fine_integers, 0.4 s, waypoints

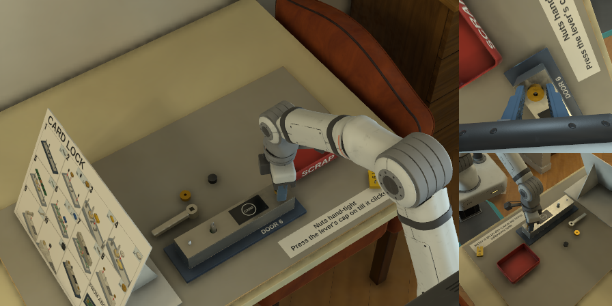R 560 92 872, -1 -1 -100, -95 32 1, 33. Camera -289 591 2261, 56 -25 -79, -45 -89 -3
55979,9172,87241,18250,-25412,-35,3278

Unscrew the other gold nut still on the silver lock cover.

55965,9169,87242,10656,-29464,-3,1478
